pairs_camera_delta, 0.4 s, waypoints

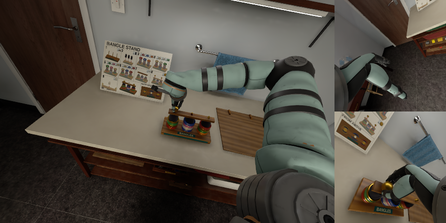R 38 -16 604, -15 74 66, 49 -52 70, 20, tips 12 22 104, 18 54 105, 3 55 104. L -481 209 -8, -14 74 66, 58 60 -55, 81, tips 13 10 103, 18 -89 104, 3 -90 105. Base. Head -37 31. Camera 522, 14 -74 -66

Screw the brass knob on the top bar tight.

R: position x=+1 y=+0 z=+1 rotation rx=-7.2 ry=+38.9 rz=+33.9 grip=-15 thumb thumb_x=+3 thumb_y=+16 thumb_z=-4 index index_x=-1 index_y=-11 index_z=-3 middle middle_x=+0 middle_y=-5 middle_z=-1 | L: position x=+0 y=+0 z=+0 rotation rx=+0.0 ry=+0.1 rz=+0.0 | base forward=+0 left=+0 turn_left=+0.0 | head pan=+0.1 tilt=+0.0
